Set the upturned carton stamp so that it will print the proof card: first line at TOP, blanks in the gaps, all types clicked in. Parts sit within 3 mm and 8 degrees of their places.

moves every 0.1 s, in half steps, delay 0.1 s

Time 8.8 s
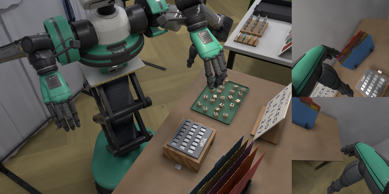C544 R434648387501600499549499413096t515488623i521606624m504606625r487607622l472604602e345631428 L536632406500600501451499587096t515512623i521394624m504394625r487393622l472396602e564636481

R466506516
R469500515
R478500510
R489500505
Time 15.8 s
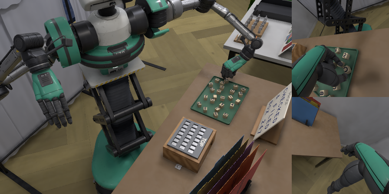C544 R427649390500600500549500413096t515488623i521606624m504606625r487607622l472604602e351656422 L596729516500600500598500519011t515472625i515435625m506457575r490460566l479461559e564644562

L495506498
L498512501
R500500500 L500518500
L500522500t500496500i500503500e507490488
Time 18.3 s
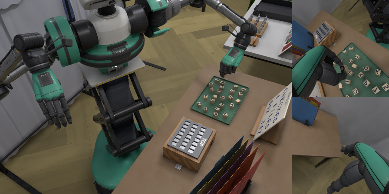C544 R427649390500600500549500413096t515488623i521606624m504606625r487607622l472604602e352656422 L581702488500600506565496576005t515467624i516438625m507456563r490458556l478458551e557641571

L437490377502432504500
L438494379502430504500
L438498384502432504500
L438498385499434503500
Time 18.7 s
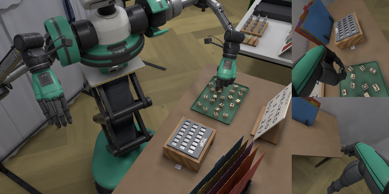C544 R427649390500600500549500413096t515488623i521606624m504606625r487607622l472604602e352656422 L568700463494599509520493598005t515467624i516438625m507456563r490458556l478458551e564639563

L438498385500434504500
L437498382500434504500e548498373
L438498379500434504500
L439498376499436503500
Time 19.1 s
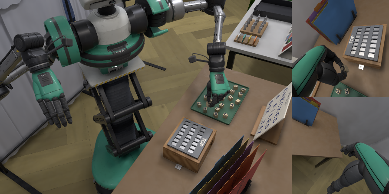C544 R427649390500600500549500413096t515488623i521606624m504606625r487607622l472604602e352656422 L555700438487599506473491596005t515467624i516438625m507456563r490458556l478458551e574639542

L434500376500438504500
L432498377498438505500
L438504385497446504500e464502342
L446518402498456501500t503487496i501512496m500499499r500499500
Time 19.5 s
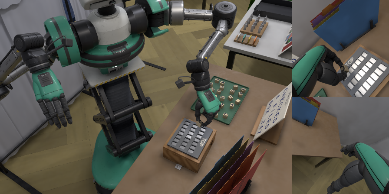C544 R427649390500600500549500413096t515488623i521606624m504606625r487607622l472604602e352656422 L542699412482598499434489574005t515467624i516438625m507456563r490458556l478458551e575639507

L462528430498466501500
L477536462498476501500
L491532486498488501500
L496520497500494500500
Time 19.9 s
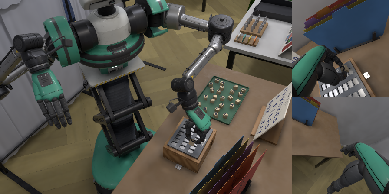C544 R427649390500600500549500413096t515488623i521606624m504606625r487607622l472604602e352656422 L534704396482598494417488555006t517467624i515438625m507455562r490457556l478458551e567642486

L500510500
hold
hold
Lt500487496
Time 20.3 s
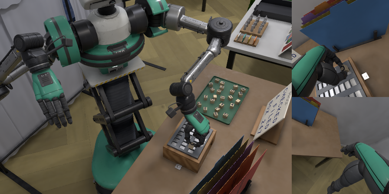C544 R427649390500600500549500413096t515488623i521606624m504606625r487607622l472604602e352656422 L534707396482598493416488552006t517467624i515438625m507455562r490457556l478458551e567643485

hold
L501506502499506498500
L500516504497516495500
L500522504497516495500
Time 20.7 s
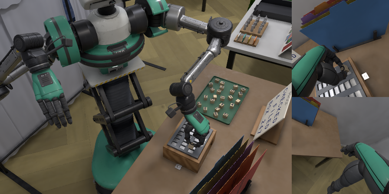C544 R427649390500600500549500413096t515488623i521606624m504606625r487607622l472604602e352656422 L534708396483598493416489554006t516467624i515438625m507455562r490457556l478458551e567643485

L501522502
L500518500
L500516500
L501512502
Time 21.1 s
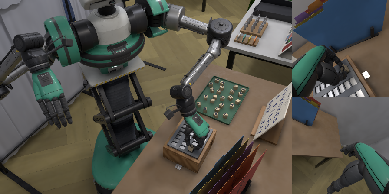C544 R427649390500600500549500413096t515488623i521606624m504606625r487607622l472604602e352656422 L534712397484599494420491560006t516467624i515438625m507455562r490457556l478458551e567645486

L503508501
L504504500501500497500e499494498
L505504502
L502502499504500489500
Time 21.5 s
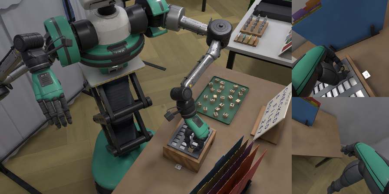C544 R427649390500600500549500413096t515488623i521606624m504606625r487607622l472604602e352656422 L534714397485599494420492560006t516467624i515438625m507455562r490457556l478458551e567646486

L497504499507500481500
L492504497508500476500
L492504497509500478500t499487496i502512496
L494504496506500484500
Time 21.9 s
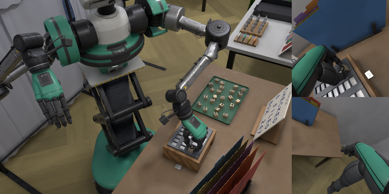C544 R427649390500600500549500413096t515488623i521606624m504606625r487607622l472604602e352656423 L534715397496600498420498560006t517468624i515438625m507455562r490457556l478458551e564645481

L497502499
hold
hold
Lt499488496
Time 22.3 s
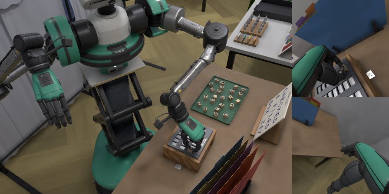C544 R427649390500600500549500413096t515488623i521606624m504606625r487607622l472604602e352656422 L534715396503600500420502560006t516468624i515438625m507455562r490457556l478458551e562645478

Lt500494498i501506498
L500502500t501500500i500499500
Lt500501500
Lt500501500i500498500
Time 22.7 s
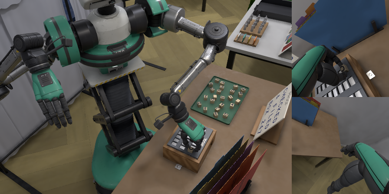C544 R427649390500600500549500413096t515488623i521606624m504606625r487607622l472604602e352656423 L534715396503600500420502560007t516469624i515437625m507455562r490457556l478458551e562645478

Lt500502500i500498500
L500498500t500503500i500497500
L500488500i500498500
L500480500501500502500t499503500m500501505r500501502l501502502
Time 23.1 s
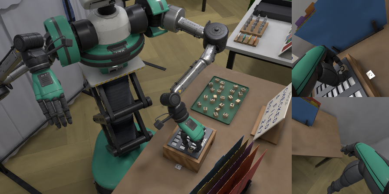C544 R427649390500600500549500413096t515488623i521606624m504606625r487607622l472604602e352656422 L534716396503600501420502560011t516471624i515434625m507455562r490457556l478458551e562645478

L501476502504494509500i500499500m500502507r500502506l501502506
L497478504507488514500m500501508r500501504l500501504
L486486509508488516500m500502504r500501503l500501503e498490496
L476496514506490513500m500501503r500500502l500500502
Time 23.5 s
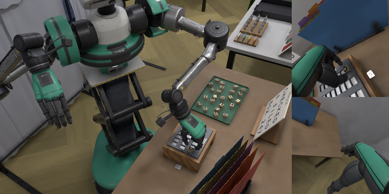C544 R427649390500600500549500413096t515488623i521606624m504606625r487607622l472604602e352656423 L533711397497600503417496556014t516474624i515433625m507457569r490459561l478460556e562644478

L481506511503494507500m500500502
L494514505m500500502r500500502l501500502
L500518500r500500502
L500520500m499499502r500500502l500500502
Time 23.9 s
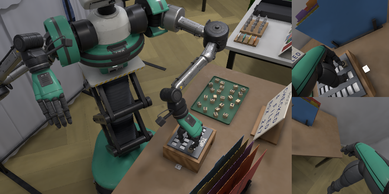C544 R427649390500600500549500413096t515488623i521606624m504606625r487607622l472604602e352656423 L530712399491599505415490552013t516474624i515433625m507457572r490459563l478461558e562644478

L501520502i499498501r500500502l500500501
L499518503i499496502
hold
Li499494502
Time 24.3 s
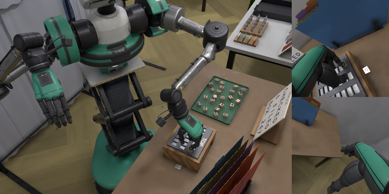C544 R427649390500600500549500413096t515488623i521606624m504606625r487607622l472604602e352656423 L530712398492600504415491552013t516474624i515436624m506457574r490459565l478461559e562644478

Lt499502500i499493502
L499514503i499492502
L499504503i500491502
L502482508504502503500i500491502
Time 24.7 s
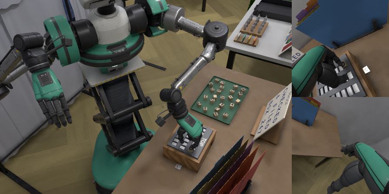C544 R427649390500600500549500413096t515488623i521606624m504606625r487607622l472604602e352656423 L530712399492600504415491552015t515475624i515434625m506457574r490459566l478461559e562644478

L508460516503504505500i499492501
L522452551502512513500i499499500
L535464592503520521500i500504499e563480612
L545482616502526523500e562488643
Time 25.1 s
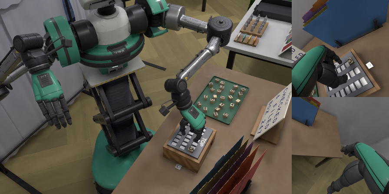C544 R427649389500600500549500413096t515488623i521606624m504606625r487607622l472604602e352656422 L532705406486599507419485557019t515476624i515426626m506456574r490459566l478461559e566642484

L547496622501530526500i500503499e548496661
L547502622500532524500
L546502620499534521500i500501500
L545504621494534514500i500501500
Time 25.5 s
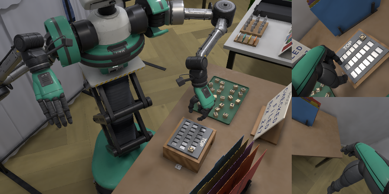C544 R427649390500600500549500413096t515488623i521606624m504606625r487607622l472604602e352656422 L542704432471595511437472572018t515476624i515430625m506457574r490459566l478461559e577640517

L544506623488534512500
L542512624482532509500
L543522621478528506500
L539546610473524504500e412484631
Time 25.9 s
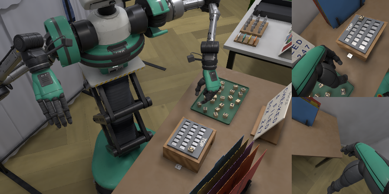C544 R427649390500600500549500413096t515488623i521606624m504606625r487607622l472604602e352656422 L550705457467594509458477588017t515476624i515430626m506457574r490459566l478461559e569639554

L532568591470522503500e424490592
L524580559474518501500e459500544
L513584532479512501500
L506568513486508502500
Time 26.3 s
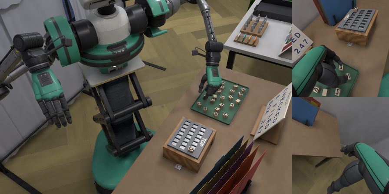C544 R427649390500600500549500413096t515488623i521606624m504606625r487607622l472604602e352656422 L556720474465594495471495596017t515476624i515430626m506457574r490459566l478461559e554637574

L504548505492504502500
L503526501496502500500
L500512500
L498504501
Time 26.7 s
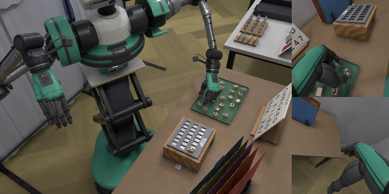C544 R427649390500600500549500413096t515488623i521606624m504606625r487607622l472604602e352656422 L557729474464593490474500597017t515476624i515430626m506457574r490459566l478461559e556639572

hold
L500500500
hold
hold
L501500502500502500500
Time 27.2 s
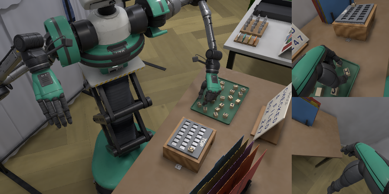C544 R427649390500600500549500413096t515488623i521606624m504606625r487607622l472604602e352656422 L557729474464593490474500597017t515476624i515430626m506457574r490459566l478461559e556639572

L501502506
L500506504
L496510502
L493516499
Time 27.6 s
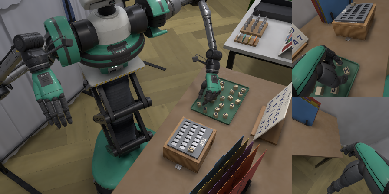C544 R427649390500600500549500413096t515488623i521606624m504606625r487607622l472604602e352656422 L556730475464593491475500597017t515476624i515430626m506457574r490459566l478461559e556639572

L492520497t500497500i500503500
L492518497t500495500i500506500
L495512498t500495500
L498506501t500495500i500506500
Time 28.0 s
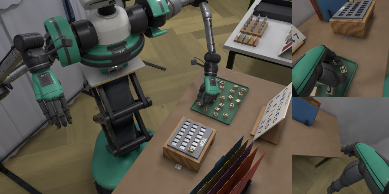C544 R427649390500600500549500413096t515488623i521606624m504606625r487607622l472604602e352656422 L555734475464593491475500597012t515473624i515434626m506457574r490459566l478461559e558640570

L500502500t500496500i500505500
Lt500496500
Lt500497499i500505498
Lt501492497i502510496m500500498r500500498l501500498
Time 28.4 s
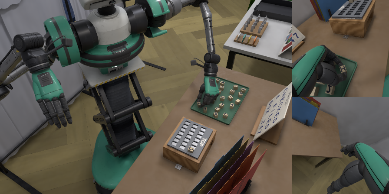C544 R427649390500600500549500413096t515488623i521606624m504606625r487607622l472604602e352656422 L555734475464593491475500597007t515470625i515438626m506457574r490459566l478461559e559640569

Lt501488496i502512496m500500497r500500497
L500498500t501486496i502512496l501500497
L500492500t501486496m500500497r500500497
L500482500i502513496m500500497r500500497l501500498
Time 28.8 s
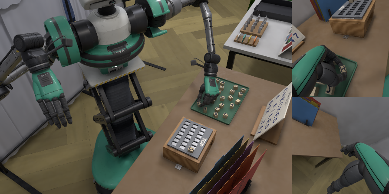C544 R427649390500600500549500413096t515488623i521606624m504606625r487607622l472604602e352656422 L555734475464593491475500597006t515469624i516439625m506456571r490459563l479461557e559640569

L497454499m500500497l500500498
L498426496500498500500m500500497r500500497l500500498
L493398481501494502500e470486530
L487386460502492504500t502486496m500500497r500499497l500499498e485496514
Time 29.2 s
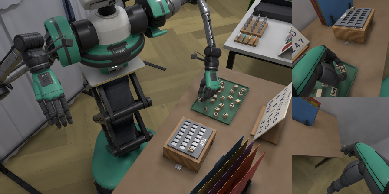C544 R427649390500600500549500413096t515488623i521606624m504606625r487607622l472604602e352656422 L555723474464593490474500596006t515469624i516440625m506456568r490460559l479461554e555638574

L479402424502488504500e523502478
L473434393503482505500m500500497l500499498e561508438
L468462373502476508500e581514401
L466478365502470508500m500499498r500499499l500499499
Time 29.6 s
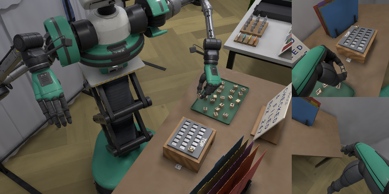C544 R427649390500600500549500413096t515488623i521606624m504606625r487607622l472604602e352656422 L550704456463592488464498593006t515469624i516440625m506456564r490459557l478460552e559638569

L466490365500464509500
L466494365500460509500
L466496368499454512500e538510342
L464498369499450512500e520514344
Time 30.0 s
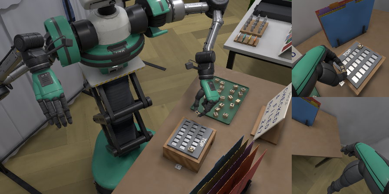C544 R427649390500600500549500413096t515488623i521606624m504606625r487607622l472604602e352656422 L543702427461590479441493581007t515469624i516440625m506455563r490458556l478459551e574641541

L469506380498452510500e503518354
L474520399498458510500e490522376
L483532437497470508500
L492540473498480505500
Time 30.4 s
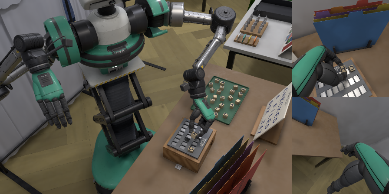C544 R427649390500600500549500413096t515488623i521606624m504606625r487607622l472604602e352656422 L537704403463586465420489559007t515469624i516440625m506455563r490458556l478459551e576645511

L500534496499488503500
L503520501
L501510502
hold
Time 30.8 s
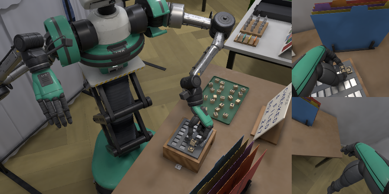C544 R427649390500600500549500413096t515488623i521606624m504606625r487607622l472604602e352656422 L537710401464585462416488553007t515469624i516440625m506455563r490458556l478459551e574648505

hold
hold
L503510501496496502500
L504520503494494505500
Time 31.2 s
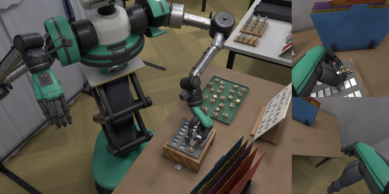C544 R427649390500600500549500413096t515488623i521606624m504606625r487607622l472604602e352656422 L537710401464585462416488553007t515469624i516440625m506455563r490458556l478459551e574648505

L504522503495494504500
L501516502
L500510500
L503508501
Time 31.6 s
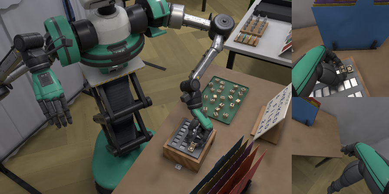C544 R427649390500600500549500413096t515488623i521606624m504606625r487607622l472604602e352656422 L537714401464583458414488550007t515469624i516439625m506455563r490458556l478459551e574651506

L505504502501500497500
L505502502502500495500
L500502500505500487500
L495502498508500479500e494494469
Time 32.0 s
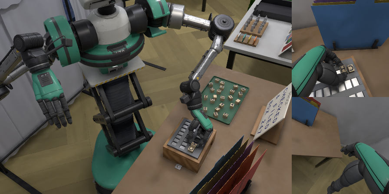C544 R427649390500600500549500413096t515488623i521606624m504606625r487607622l472604602e352656422 L538715401466585459414489550007t516469624i516440625m506455563r490458556l478459551e574651506

L491502495508500476500
L493502495508500480500
L496500497504500489500
hold
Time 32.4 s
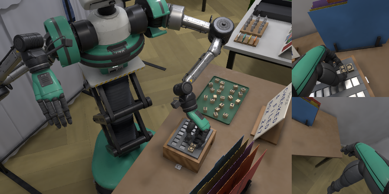C544 R427649390500600500549500413096t515488623i521606624m504606625r487607622l472604602e352656422 L537716401479591465413499550007t516469624i516440625m506455563r490458556l478459551e572651499

hold
L500500500
Lt501489497i501509497r500499499
Lt500496499i500503499r500499500
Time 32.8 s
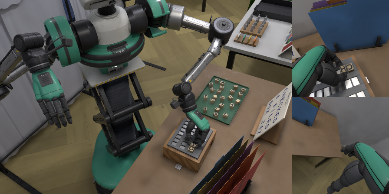C544 R427649390500600500549500413096t515488623i521606624m504606625r487607622l472604602e352656422 L537716401479591464413500550007t516469624i516440625m506455563r490458556l478459551e572651499

Lt500501500i500499500r500501500
L500500500i500499500r500501500
Lt500502500i500499500
Lt500502500i500498500
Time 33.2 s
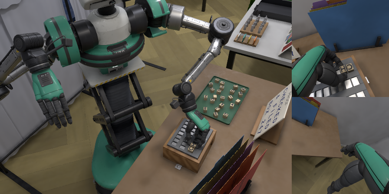C544 R427649390500600500549500413096t515488623i521606624m504606625r487607622l472604602e352656422 L537716401479591464413500550010t515471624i516437626m506455563r490458556l478459551e572651499

Lt500504500i500496500
Lt500505500i500497500
hold
Lt500503500
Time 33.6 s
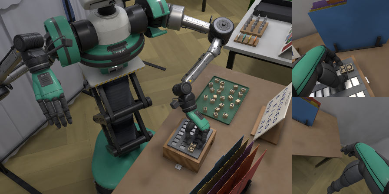C544 R427649390500600500549500413096t515488623i521606624m504606625r487607622l472604602e352656422 L537716401479591464413500550015t515475624i516434626m506455563r490458556l478459551e572651499

hold
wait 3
L500496500502500499500t501500500
L500488500509502496500t500499500
L498480496519502493500t500498500i500499500m500501503r500501502l500501501
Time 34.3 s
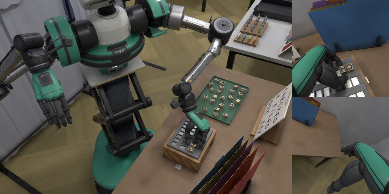C544 R427649390500600500549500413096t515488623i521606624m504606625r487607622l472604602e352656422 L537716401480591465413500550017t516476624i516434626m506455563r490458556l478459551e572651499

L496476495531504490500m500501507r500501504l501503503
L491476495540506487500t499499500i499499500m500501507l501501505
L479482503547506486500r500501506l500501504
L468492511545504487500m500499503l500500502e466476434
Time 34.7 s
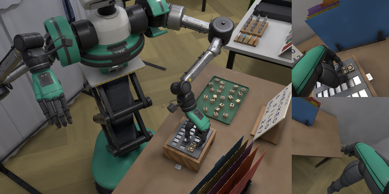C544 R427649390500600500549500413096t515488623i521606624m504606625r488607622l472604602e352656422 L536712401485598485415495552015t516475624i516433626m506456569r491459560l479461554e570646491

L476504509527502492500m500500502r499500504l500500502e475486457
L493514503m500500502
L501520502502500499500m500500502r500500502l500500502
L501524502i500499500m500500502
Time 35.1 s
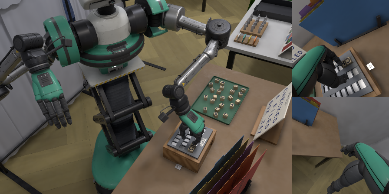C544 R427649390500600500549500413096t515488623i521606624m504606625r487607622l472604602e352656422 L532712403491599505415490552015t515475624i515433625m506456572r490460565l478461557e565643482

L501522502m500500502l500500502
Li500496501
Li500495501
Li500494502l501500500
